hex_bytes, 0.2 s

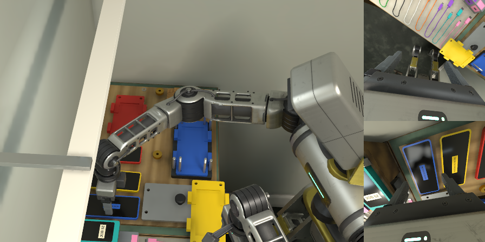R -154 1205 728, 1 100 1, 7 -1 100, 84. L 164 1028 488, 0 100 0, -31 0 95, 110. Base. Camera 2103, 3 76 65, 100 -4 0

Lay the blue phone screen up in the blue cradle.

81C7EA83E7FA7F37B23C8800800800800800800000800800800
